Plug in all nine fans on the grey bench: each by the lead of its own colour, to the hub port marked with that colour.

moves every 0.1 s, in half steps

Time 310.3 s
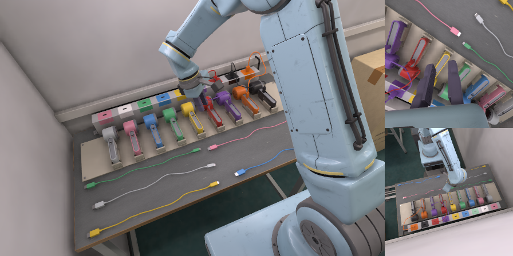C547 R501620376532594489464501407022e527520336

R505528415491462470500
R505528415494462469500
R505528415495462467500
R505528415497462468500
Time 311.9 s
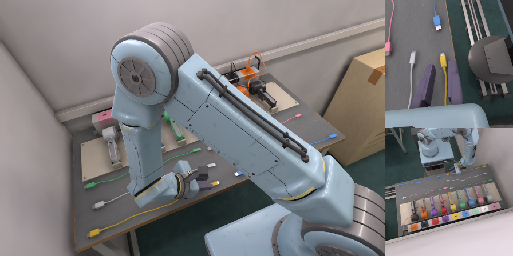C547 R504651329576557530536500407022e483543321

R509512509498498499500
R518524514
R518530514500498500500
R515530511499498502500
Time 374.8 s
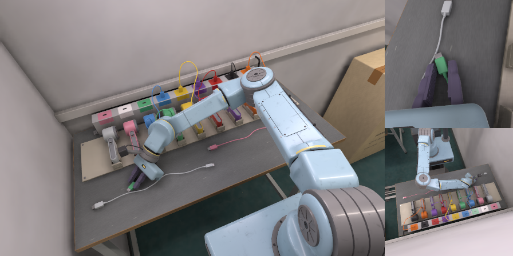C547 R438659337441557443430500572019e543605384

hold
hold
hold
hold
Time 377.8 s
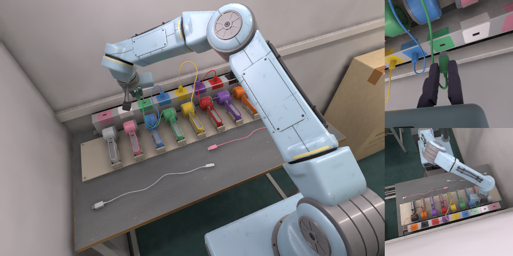C547 R440624409489590542403500474015e519554365

R502536549528478510500e525520522
R501546531518486508500e513524519
R500540515e505522513
R500526504
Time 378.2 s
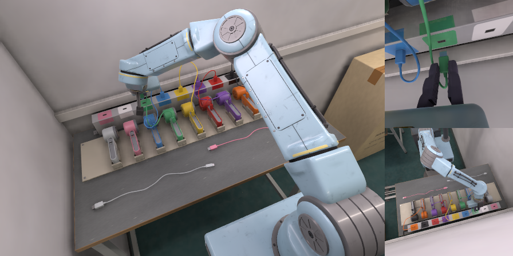C547 R440631417479583552407500463015e523559369

R502512501
hold
hold
hold
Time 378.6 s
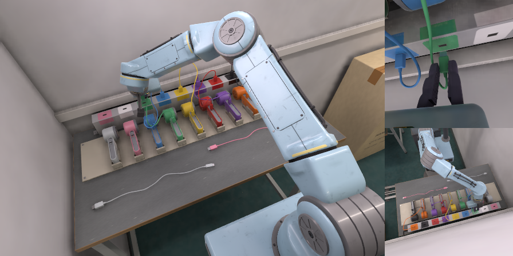C547 R440633417479583552407500463015e523560369

R499506502502498501500
R499512502503498499500
R499514502501500498500
R498510499
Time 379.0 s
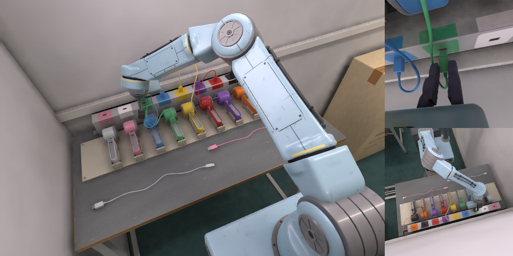C547 R440635418479582553407501463015e522561369

R500508500
R500510500
R500518500
R500524500
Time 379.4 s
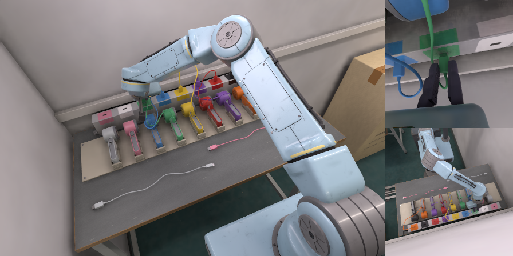C547 R440637418479582553407501463015e521562370

R499528502498500499500
R499530502496500498500
R501526503498500499500
R502524501501498503500
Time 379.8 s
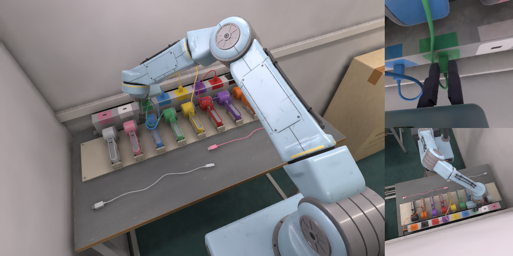C547 R440638417479581554407501463015e521562370

R501512503
R501500503495500498500
R501496503
hold
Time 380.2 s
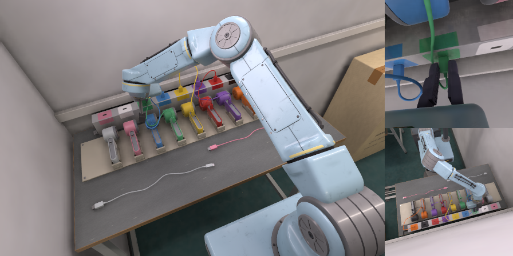C547 R440638418479582553407501462015e521562369

R500496500500500500500
hold
R500496500500500500510
hold
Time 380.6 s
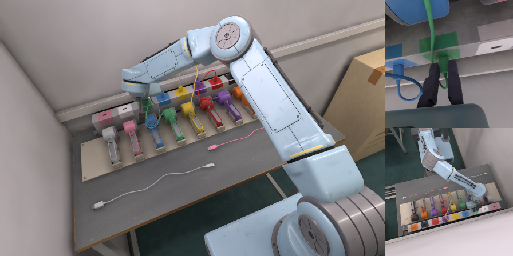C547 R440638418479582553407501462017e521562370

hold
R502500501
R502500501
R500490496
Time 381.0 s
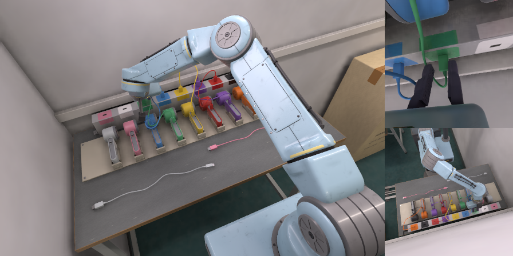C547 R440638417479582553407501462025e521562369

R500474489496500498500
R503448484491500496500
R506430481487500494500e514466489
R507416479485500493500e515464485
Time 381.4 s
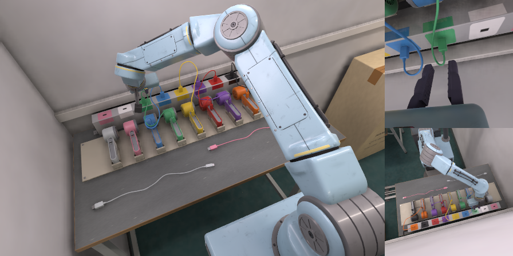C547 R441625414482586547407501463025e523556367

R511410476482500492500e513460482
R516408468476494489500
R525416459473488488500
R538452449469478486500
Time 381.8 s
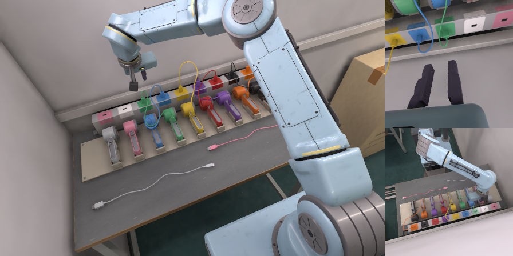C547 R444608407487594532409501459025e526546363

R549488443466468483500
R556516442468464479500e533500510
R555530439470462478500e527506512
R556536442471462476500e520506509
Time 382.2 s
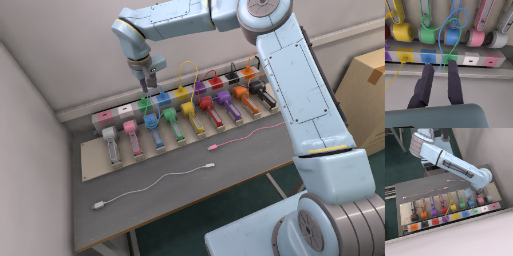C547 R457610393498600503425501434025e533545364

R558536443474462475500e511502505
R557536442477462472497e504502502
R557534440478460471500e497500501
R556534442481462470500e491498496
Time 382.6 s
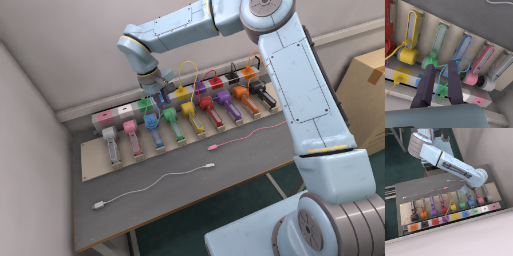C547 R468616381516598490445500417022e535545365

R559536441482462466500e485496493
R556534442484462467500e480496491
R556532444489462466500e476496489
R558534443491462465500e471496487
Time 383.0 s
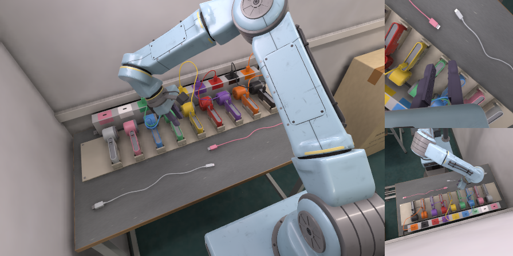C547 R481624368544589487471501404022e531544363

R556534442492462464500e466498487
R558534443495462463500e461500485
R556536444498462464500e456506485
R555546446500464465500
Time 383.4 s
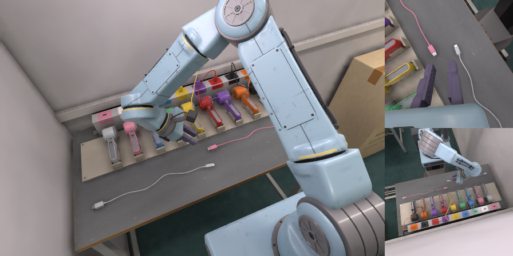C547 R495632354570571503503501400022e523544360

R550558452503466469500
R539570462502474475500
R526574472503482484500e449564512
R513560486501490492500e469558517
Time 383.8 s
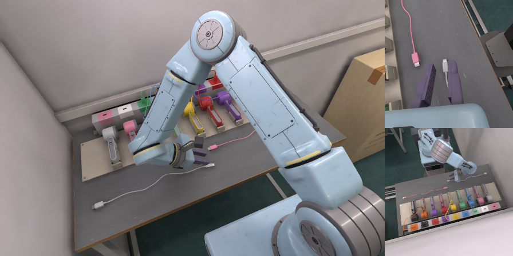C547 R503647347580558517521500402022e511555360

R505540494e483536510
R501520498500500500500e492516503
Re497506501
hold
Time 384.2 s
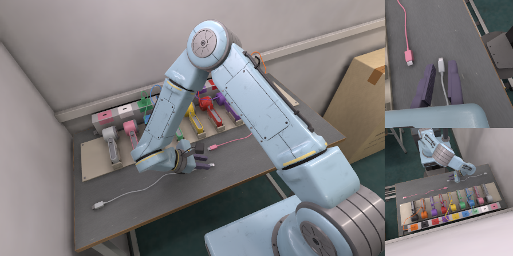C547 R503651346580557518522500402022e508560362

R500500500
R502502501
R504512506500502500500
R507524514
R507530514500502500500
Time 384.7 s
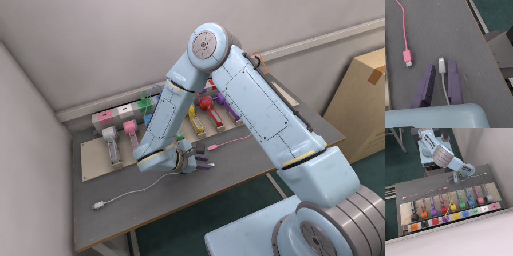C547 R504654348580558517521500402022e508562363

R506528511500504500500
R504526506
R501520503500500500500
hold
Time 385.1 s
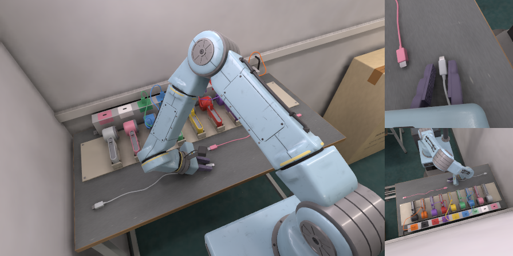C547 R505659349580557516519500402022e508566365

R500504500500500500490
R500504500500500500490
R500504500499500502479
hold
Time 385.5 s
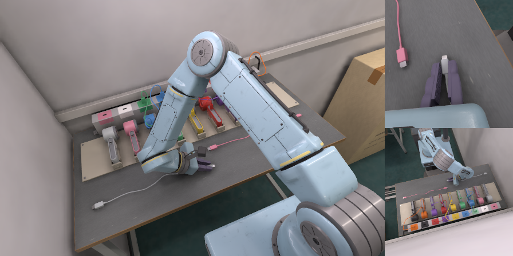C547 R505659349581557516519500402012e508566364

hold
hold
hold
hold
R498494499
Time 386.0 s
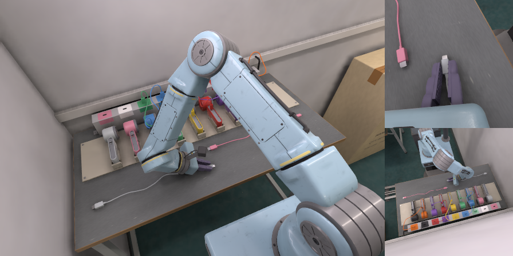C547 R504659349580557516519500402011e508566364

R496480500
R488454501499504506500e523464497
R476438505499512513500
R458442512497520523500
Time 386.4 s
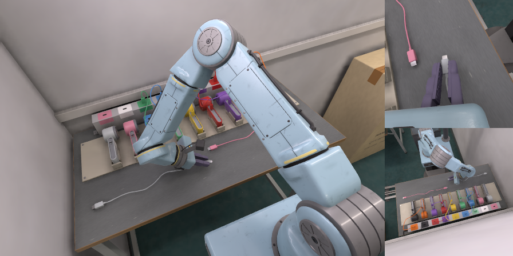C547 R502651350578562512515501401011e512559364

R439452514497528531500
R429462517498532534500
R426468518500532535500e537494514
R424472519503532538500
